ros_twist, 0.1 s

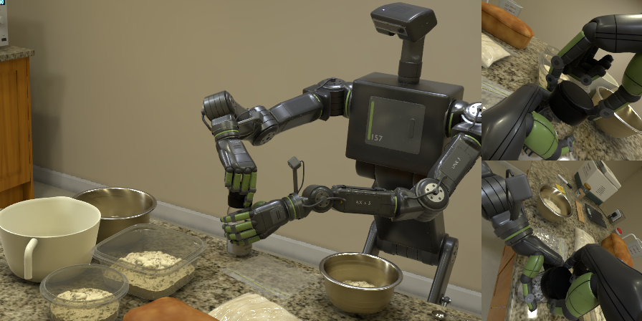R 660 -172 1051, 4 -2 -100, 47 89 0, 32, tips 15 14 124, 13 79 125, 7 44 71, -10 40 63, -21 39 56. L 667 -196 990, 17 -92 -36, -98 -18 -2, 29, tips 15 -18 122, 22 -61 124, 3 -62 125, -14 -70 122, -30 -75 109. Camera 2110 645 1694, -83 -47 -31, -51 86 6

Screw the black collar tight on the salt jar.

right_twist: {linear: {x: -0.004, y: -0.003, z: -0.001}, angular: {x: 0.07, y: 0.12, z: -1.72}}
right_gripper: {position: 0.017}
right_thumb: {thumb_x: 0.000, thumb_y: 0.000, thumb_z: 0.000}
right_index: {index_x: 0.000, index_y: 0.000, index_z: 0.000}
right_middle: {middle_x: 0.000, middle_y: 0.000, middle_z: 0.000}
right_ring: {ring_x: 0.000, ring_y: 0.000, ring_z: 0.000}
right_little: {little_x: 0.000, little_y: 0.000, little_z: 0.000}
left_twist: {linear: {x: -0.003, y: -0.003, z: 0.002}, angular: {x: 0.00, y: 0.00, z: 0.00}}
left_gripper: {position: 0.014}
left_thumb: {thumb_x: 0.000, thumb_y: 0.000, thumb_z: 0.000}
left_index: {index_x: 0.000, index_y: 0.000, index_z: 0.000}
left_middle: {middle_x: 0.000, middle_y: 0.000, middle_z: 0.000}
left_ring: {ring_x: 0.000, ring_y: 0.000, ring_z: 0.000}
left_little: {little_x: 0.000, little_y: 0.000, little_z: 0.000}
